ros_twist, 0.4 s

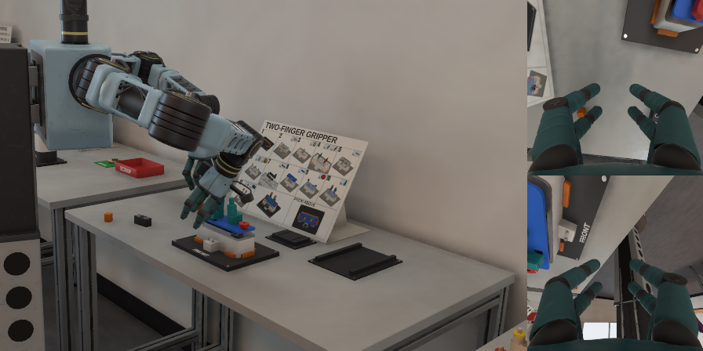R 281 -220 953, -38 34 -86, -67 -74 0, 38, tips 19 -27 131, 19 27 131, -19 27 131, -19 -27 131. L 406 83 938, 1 0 -100, -89 -45 -1, 38, tips 18 27 131, 19 -28 131, -19 -27 131, -19 27 131. Base. Camera -195 -1597 1422, 41 88 -25, 91 -42 4

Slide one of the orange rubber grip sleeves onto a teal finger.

right_twist: {linear: {x: 0.000, y: 0.000, z: 0.000}, angular: {x: 0.00, y: 0.00, z: 0.00}}
right_gripper: {position: 0.038}
right_thumb: {thumb_x: 0.000, thumb_y: 0.000, thumb_z: 0.000}
right_index: {index_x: 0.000, index_y: 0.000, index_z: 0.000}
right_middle: {middle_x: 0.000, middle_y: 0.000, middle_z: 0.000}
right_ring: {ring_x: 0.000, ring_y: 0.000, ring_z: 0.000}
left_twist: {linear: {x: 0.040, y: 0.229, z: -0.103}, angular: {x: -0.02, y: 0.00, z: 0.20}}
left_gripper: {position: 0.038}
left_thumb: {thumb_x: 0.000, thumb_y: 0.000, thumb_z: 0.000}
left_index: {index_x: 0.000, index_y: 0.000, index_z: 0.000}
left_middle: {middle_x: 0.000, middle_y: 0.000, middle_z: 0.000}
left_ring: {ring_x: 0.000, ring_y: 0.000, ring_z: 0.000}
cmd_vel: {linear: {x: 0.000, y: 0.000}, angular: {z: 0.000}}
